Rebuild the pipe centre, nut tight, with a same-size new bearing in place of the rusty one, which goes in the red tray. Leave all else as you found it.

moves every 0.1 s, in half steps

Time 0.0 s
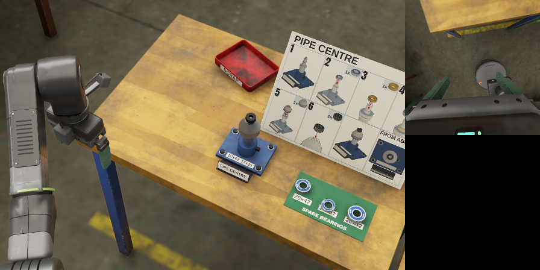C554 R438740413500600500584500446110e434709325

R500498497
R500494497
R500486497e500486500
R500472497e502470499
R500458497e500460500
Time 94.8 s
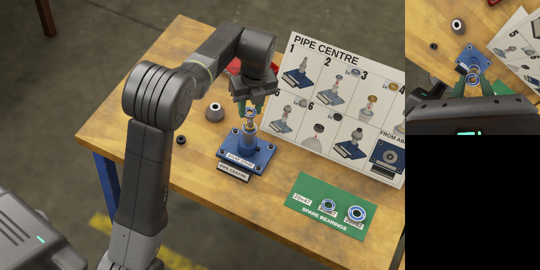C554 R532774468500600500596500528034e482677400

R505512496
hold
hold
hold
R497510497
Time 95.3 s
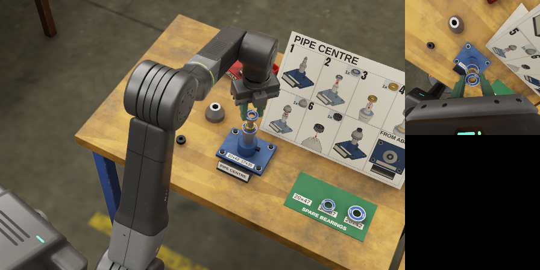C554 R533776467500600500596500528034e482678400

R496522498
R497524500
R499518498
R500516497
R500518497
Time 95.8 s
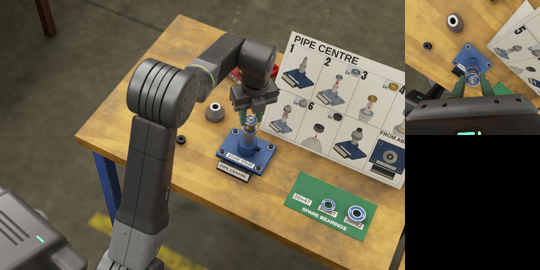C554 R533782468500600500596500528034e483679402

R499518498
R497522497
R499526498
R500526497
hold
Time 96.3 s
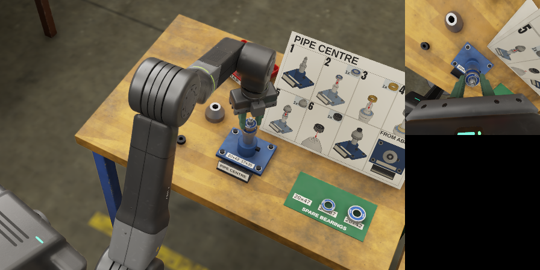C554 R533785468500600500596500528034e484680404

hold
R497516497
R497520497
R497520497498500501500
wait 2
R500508497
R500500497500500500516
R499498498
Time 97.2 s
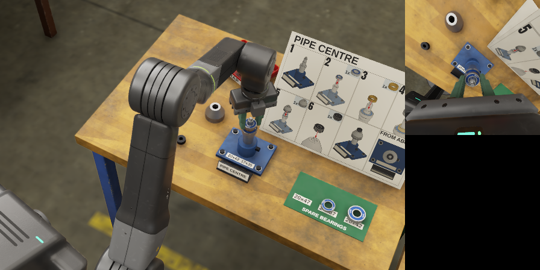C554 R533785467500600500596500528034e484680404

hold
hold
hold
hold
R500488497
R500478497500500500533
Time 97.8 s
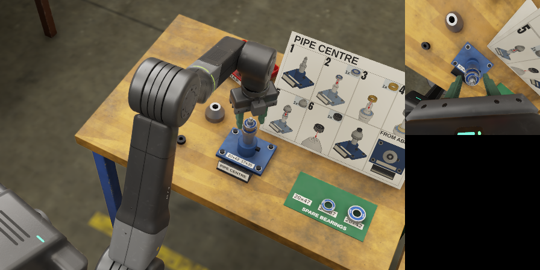C554 R533784467500600500596500528050e484679403

R497464497
R496456501
R490460513
R480472529
R464490550
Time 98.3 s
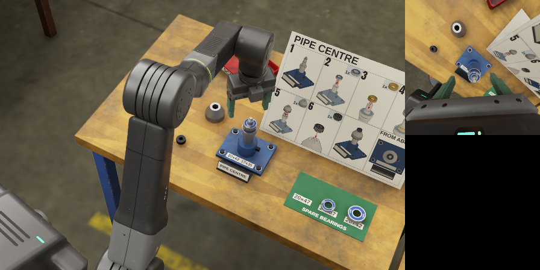C554 R530774472500600500596500528083e482678402

R450506569
R447522577
R447532577
R450542569
R455554562
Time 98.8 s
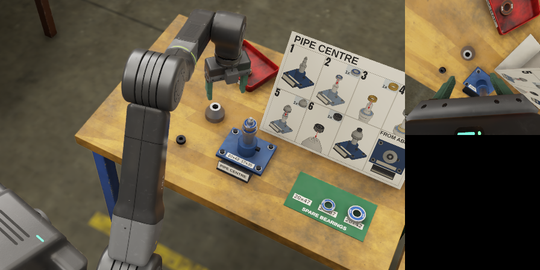C554 R517781491500600500596500528083e479685415

R464568550
R472578538
R484572521
R494560508
R498536501
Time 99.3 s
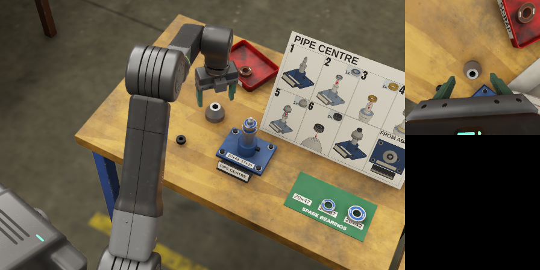C554 R511801500500600500596500528083e478694428

R499516498
R500504497
hold
hold
hold
R500514497500500500491
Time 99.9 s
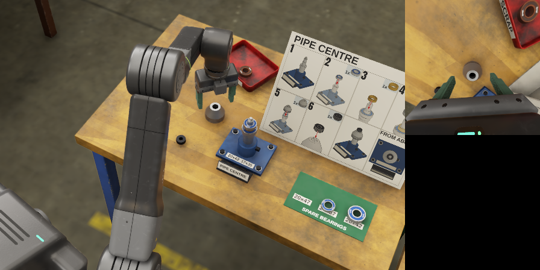C554 R511803500500600500596500528083e478694429

R500532497
R500550497
R500556497
R500546497
R499526498
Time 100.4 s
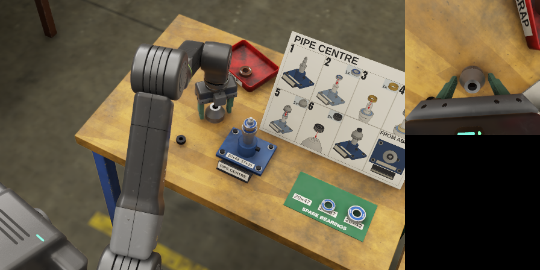C554 R511815500500600500596500528074e479699434

R499510498
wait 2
R500498497500500500460
R500498497500500500460
R502498499500500500460
hold
R499498498500500500460
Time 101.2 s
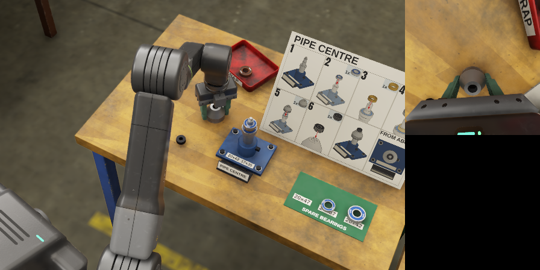C554 R511816500500600500596500528058e479700434

R499498498500500500490
R499498498500500500490
R500498497500500500490
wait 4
R499470498
R500438497
R503410495
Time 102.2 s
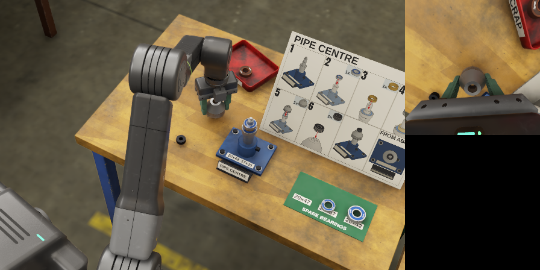C554 R511808500500600500596500528058e479697432

R507398489
R512396480
R519400469
R529410456
R537420444
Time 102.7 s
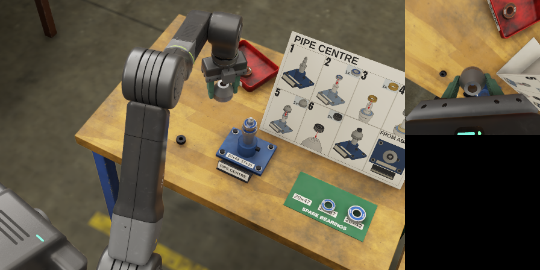C554 R516782492500600500596500528058e478686418

R545436432
R549452424
R552466419
R552478419
R544496433500500500500
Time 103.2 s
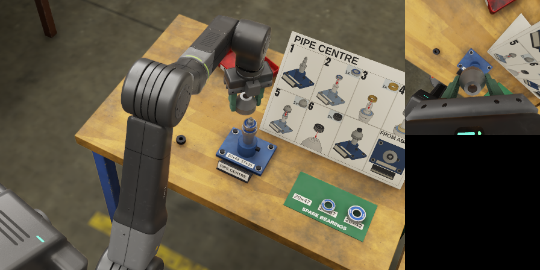C554 R530773471500600500596500528058e481678402

R529512453
R515514477
R504508492
R499504498
hold
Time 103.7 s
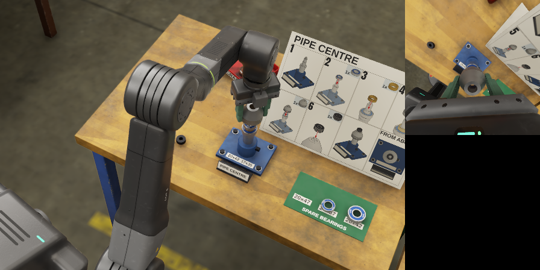C554 R533776467500600500596500528058e482678400

hold
hold
R499508498
R496522498
R496530498
R499530498
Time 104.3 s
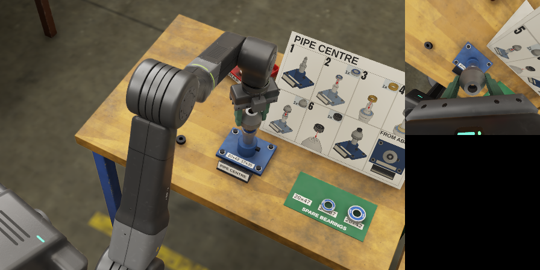C554 R533781467500600500596500528058e483678402

R500532497
R500532497
R499526498
R499522496
R499524498
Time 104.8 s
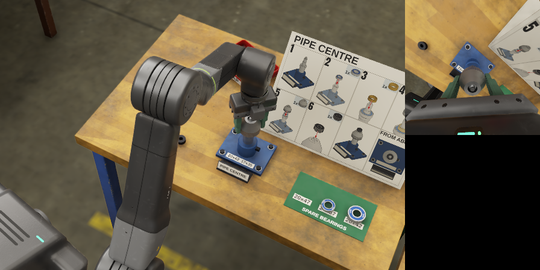C554 R533789467500600500596500528058e485680405

R499520498
R499512498
hold
hold
R499502498
R499498498500500500515
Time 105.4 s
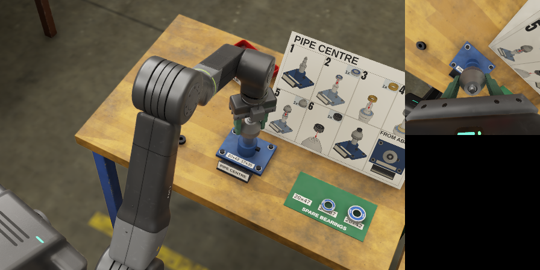C554 R533790467500600500596500528058e485681406

hold
hold
hold
hold
hold
R499480496500486500500
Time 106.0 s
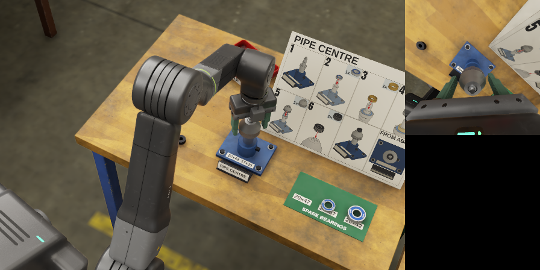C554 R533790467500600500596500528073e485681406

R500462497500470500480
R499440498502464499500
R494430499500464500500
R477444503500464500500
R454470507500464500500
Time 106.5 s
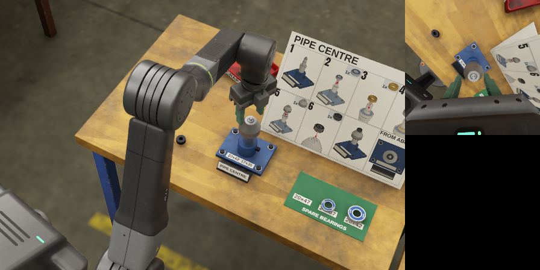C554 R531776468500600500582500557053e481677400

R425496512500464500500
R403514517500462500500
R394528519500462500500
R396536518500464500500
R402546516501464502500
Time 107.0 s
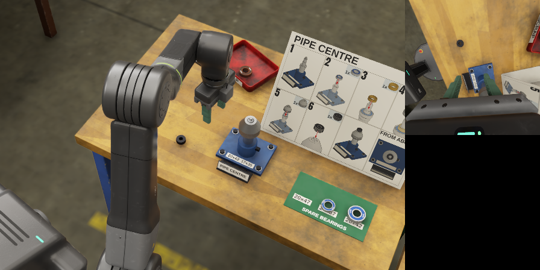C554 R506781472501600500558500582053e472676400

R411556514501464502500
R423572514500464500500
R438584512500464500500
R461584506501464502500
R480574501501468502500
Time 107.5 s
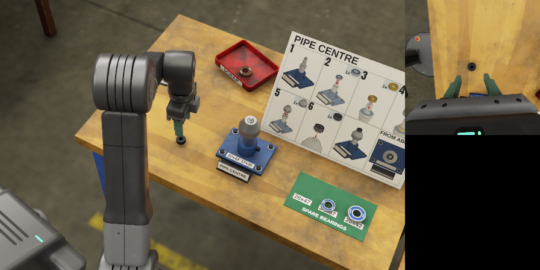C554 R488798476501600500530500596053e466680410

R492548499500482500500
R499522498500494500500
hold
hold
hold
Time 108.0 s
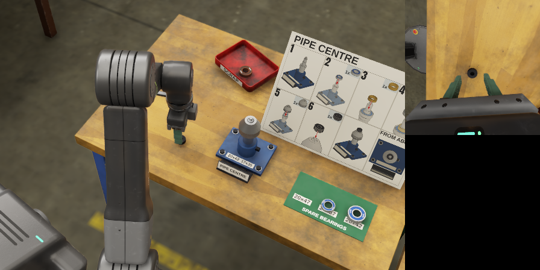C554 R486808476500600500518500598053e466683414

hold
R497520497500500500491
R497540497
R499542498
R500530497
R500516497
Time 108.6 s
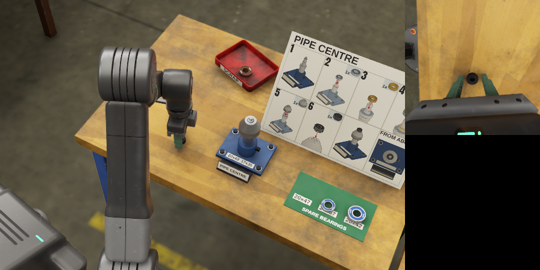C554 R486816476500600500518500598044e466686420

hold
hold
R500498497501500502460
R500498497501500502460
R500498497500500500473
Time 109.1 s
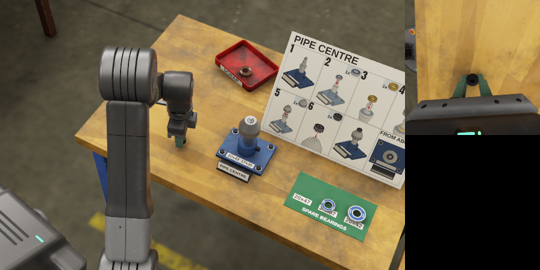C554 R486816476500600500518500598026e466686420

hold
hold
hold
R500470497500484500500
R500438497500468500500
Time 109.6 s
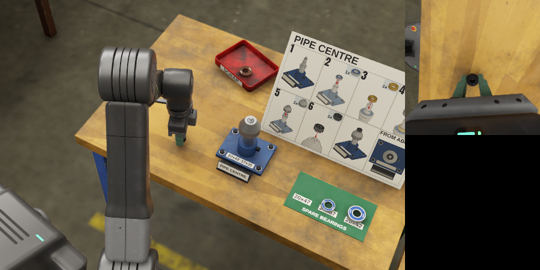C554 R486812476500600500510500600026e466685419

R507410496502464499500
R517398496500464500500
R535398492500462500500
R551406487500462500500
R567418484500464500500
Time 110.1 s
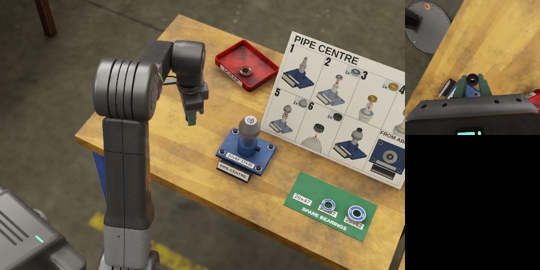C554 R495786474500600501475499597026e468677403

R581432483500464500500
R593446481500462500500
R599456479499462498500
R602466479499462498500
R600476480499462498500
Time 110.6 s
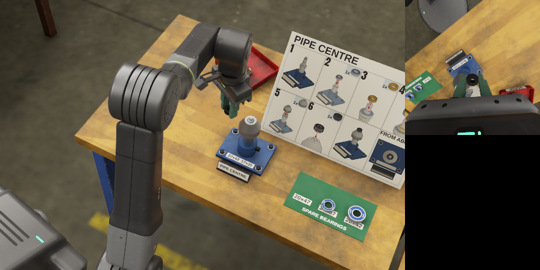C554 R518774470500600500445500584026e476676398

R584494483500464500500
R563508485502466499500
R534512491502478499500
R510510497
R499506498
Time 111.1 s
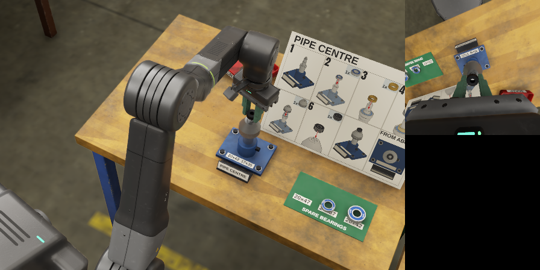C554 R533776467500600501427499569026e482677400

hold
hold
hold
R497506500
R497514500
R499510498
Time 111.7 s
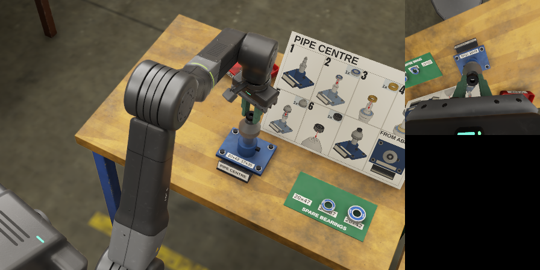C554 R532778467500600500427500569026e483678401

hold
R499502498500500500500
hold
R499502498500504500500
R500502500500522500500
R500500500500546500500
R500500500500574500500
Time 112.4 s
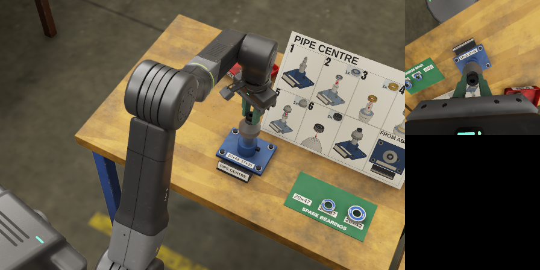C554 R532778467500600500440500580026e483678401

R500500500500594500500
R500500500500604500500
R502500499500606500500
R502500499500606500500
R502502499500606500500
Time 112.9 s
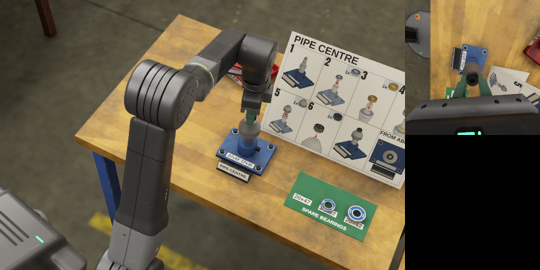C554 R532778467500600500530500595026e483678401

R500502497500604500500
R500502497500604500500
R500502497500606500500
R500502497500606500500
R500502497500606500500
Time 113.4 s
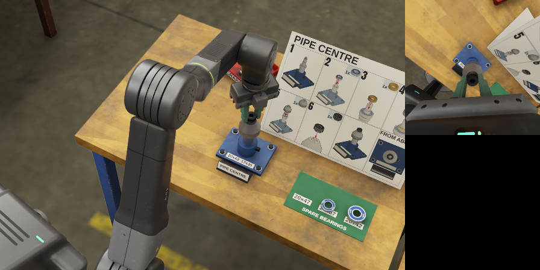C554 R533778467500600500596500527026e483678401

R500502497500606500500
R499502496500606500500
R499502496500606500500
R497502497500606500500
R497502497500604500500
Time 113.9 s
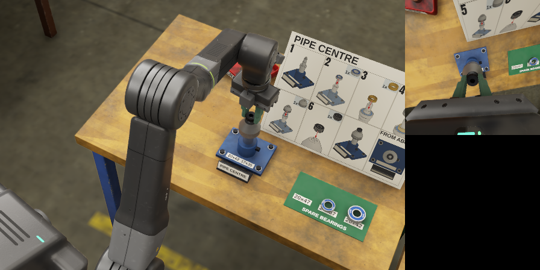C554 R533778467500600500581500441026e483678401

R497502497500604500500
R497502497500606500500
R497502497500606500500
R497502497500606500500
R496502498500606500500
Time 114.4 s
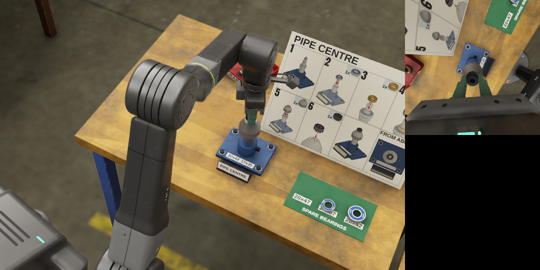C554 R533778467500600500485500401026e483678401

R497502500500606500500
R497500500500606500500
R497500500500604500500
R497500500502604499500
R497500500502606499500
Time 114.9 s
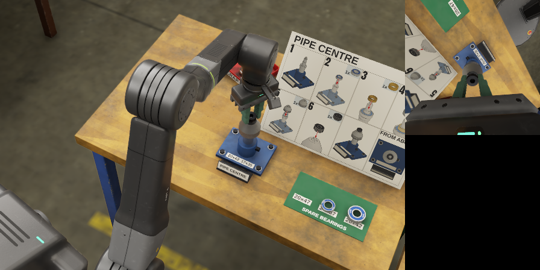C554 R533778467500600500409500458026e483678401

R498500501500606500500
R498498501500598500500
R498498501502562499500
hold
hold
